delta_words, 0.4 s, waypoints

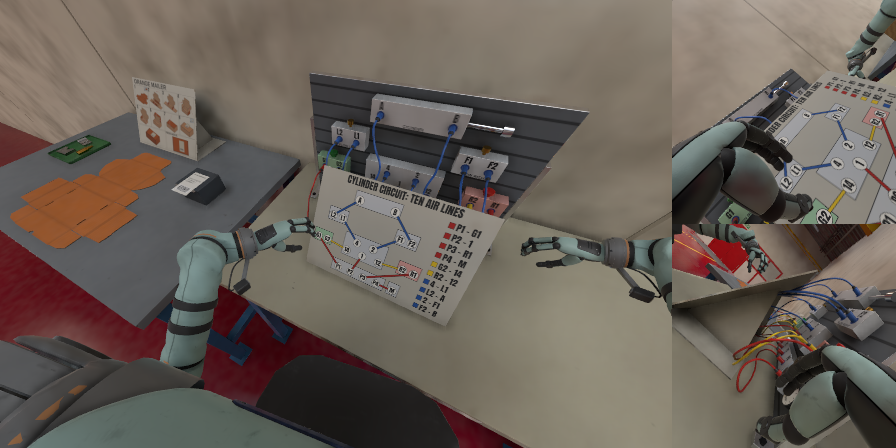R 487 499 296, -36 91 22, -77 -42 47, 35, tips 13 15 105, 17 63 106, 4 63 106. L -83 426 309, 56 76 32, -67 65 -37, 38, tips 13 -14 104, 18 -64 105, 4 -65 105. Base. Head 17 46. Camera 615, -2 77 64, 100 2 0

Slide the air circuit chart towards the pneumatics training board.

R up 1 away 2 tipaway 1 tipleft 1 open 1t500500500i500500500m500500500 L right 67 down 47 near 21 tipaway 0 close 13t500494500i500508500m500508500 B500500500 E500500
